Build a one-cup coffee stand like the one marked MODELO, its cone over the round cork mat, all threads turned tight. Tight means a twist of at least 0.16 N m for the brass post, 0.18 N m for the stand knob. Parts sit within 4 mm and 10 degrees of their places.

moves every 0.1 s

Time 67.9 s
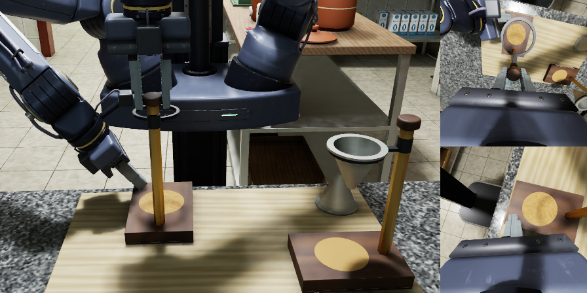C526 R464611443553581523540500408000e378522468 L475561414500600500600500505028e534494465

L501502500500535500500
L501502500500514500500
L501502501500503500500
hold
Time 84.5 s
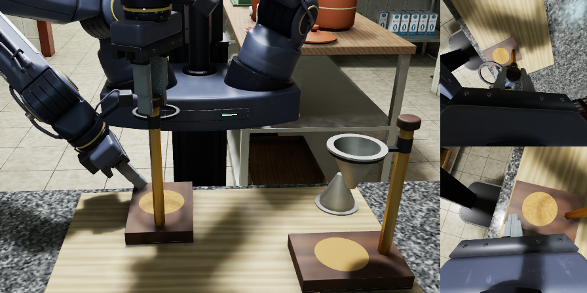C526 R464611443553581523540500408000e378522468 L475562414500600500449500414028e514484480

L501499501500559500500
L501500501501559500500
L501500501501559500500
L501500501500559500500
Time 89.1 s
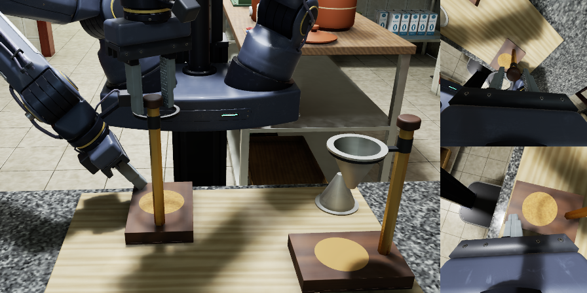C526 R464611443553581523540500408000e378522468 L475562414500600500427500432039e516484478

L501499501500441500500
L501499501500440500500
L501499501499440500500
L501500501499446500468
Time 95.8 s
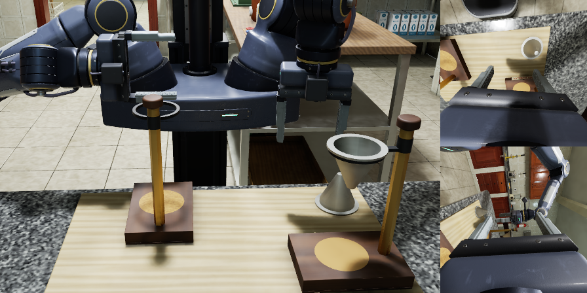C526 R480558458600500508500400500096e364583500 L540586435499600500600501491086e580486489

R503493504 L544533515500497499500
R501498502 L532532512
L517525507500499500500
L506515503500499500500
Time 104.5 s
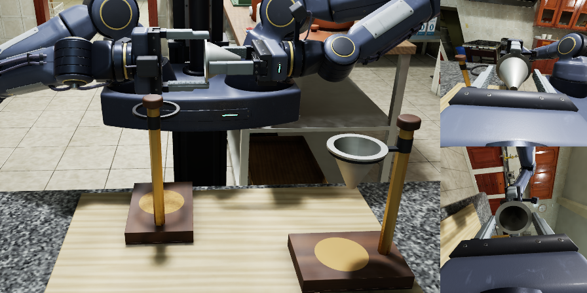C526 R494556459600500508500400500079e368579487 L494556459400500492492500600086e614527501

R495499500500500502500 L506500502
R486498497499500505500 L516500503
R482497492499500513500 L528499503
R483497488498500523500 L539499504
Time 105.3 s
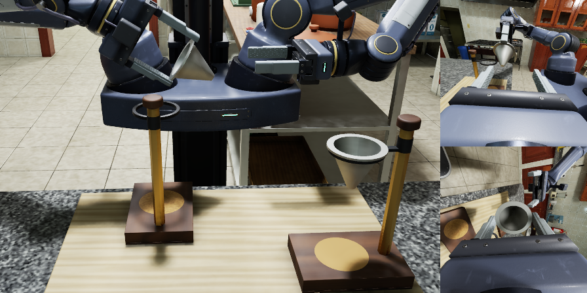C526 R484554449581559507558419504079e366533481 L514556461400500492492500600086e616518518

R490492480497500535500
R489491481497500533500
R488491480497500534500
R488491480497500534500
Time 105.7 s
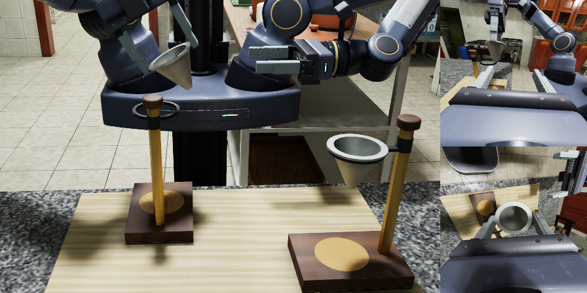C526 R480551441548588505587452507079e383504475 L514556461400500492492500600086e616518518

R488491479496500533500
R488493479497500531500
R489498482497500525500
R493507488498500515500
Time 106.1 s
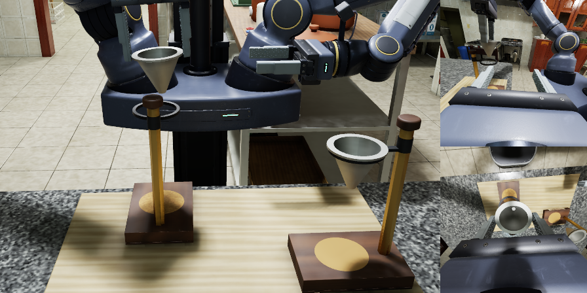C526 R475548432504600500600496508079e402493468 L514556461400500492492500600086e616518518

R495510493499500507500
R498507498
R499503501
R499502501500500500500
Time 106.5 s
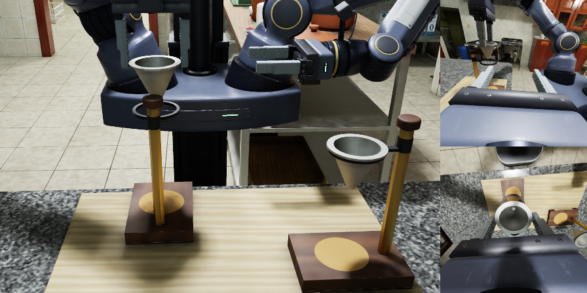C526 R474551430500600500600500508079e404493466 L514556461400500492492500600086e616518518

hold
hold
R500499501
hold
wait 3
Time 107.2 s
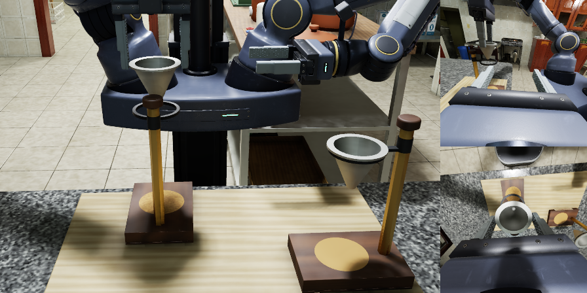C526 R474551430500600500600500508079e405494466 L514556461400500492492500600086e616518518

R499510502
R498521502e497509493
R498530502e496513491
R499533501500500500500e497513491
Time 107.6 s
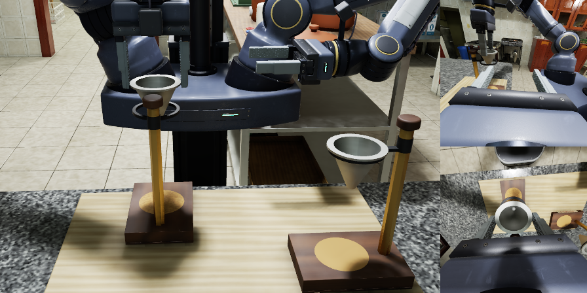C526 R474559430500600500600500508079e403497464 L514556461400500492492500600086e616518518

R499527501e499510493
R499517501e499507495
R499511502
R499509501
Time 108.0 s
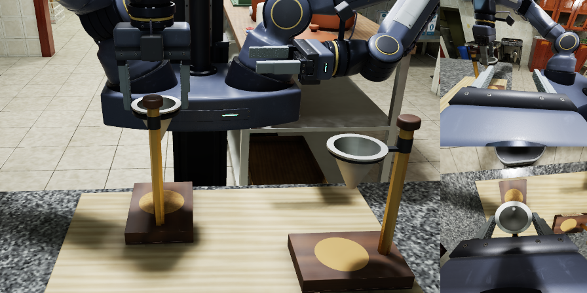C526 R474569431500600500600500508079e403500462 L514556461400500492492500600086e616518518

hold
hold
hold
R499500501500500500521
hold
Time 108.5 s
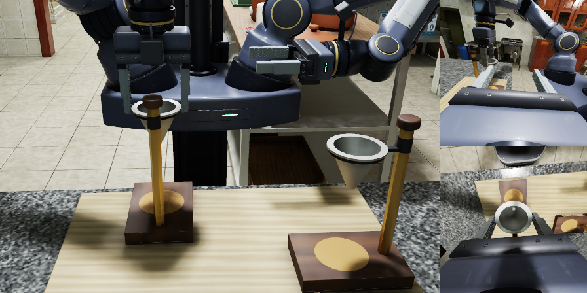C526 R474569431500600500600500508080e403500462 L514556461400500492492500600086e616518518

hold
hold
hold
hold
R500494501
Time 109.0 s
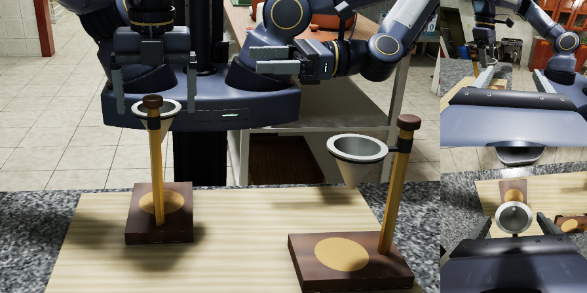C526 R474570431500600500600500508100e403500462 L514556461400500492492500600086e616518518

R500484501
R500473504
R499465508
R498465521
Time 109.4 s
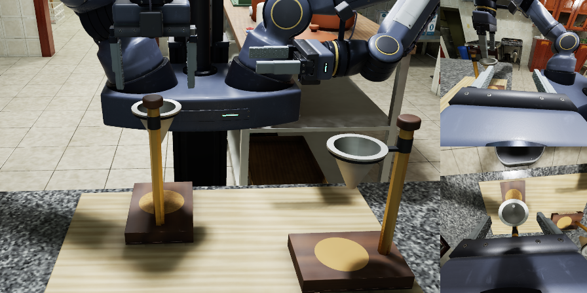C526 R474558433500600500600500508100e403496465 L514556461400500492492500600086e616518518

R496472537e492481523
R495479548e489481527
R495483549e490481529
R496486543e493484527
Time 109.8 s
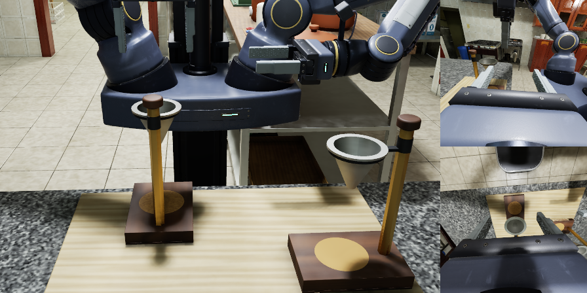C526 R472549452500600500600500508100e399487476 L514556461400500492492500600086e616518518

R497491531
R498495519
hold
hold
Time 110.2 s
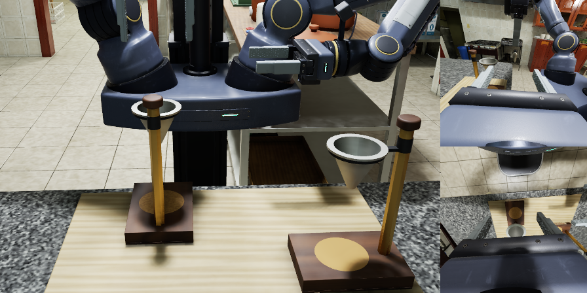C526 R472547458500600500600500508100e398484483 L514556461400500492492500600086e616518518

hold
hold
hold
hold
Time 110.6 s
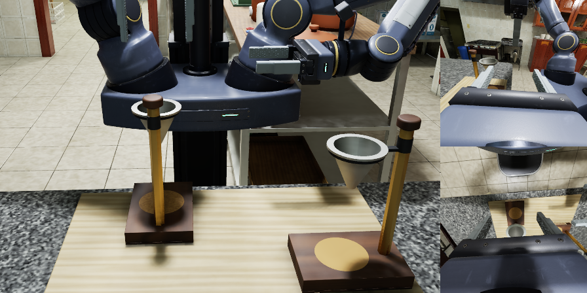C526 R472547458500600500600500508100e398484482 L514556461400500492492500600086e616518518

hold
hold
hold
hold
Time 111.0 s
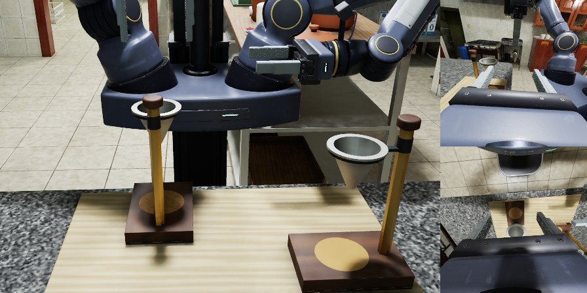C526 R472547458500600500600500508100e398484482 L514556461400500492492500600086e616518518

done
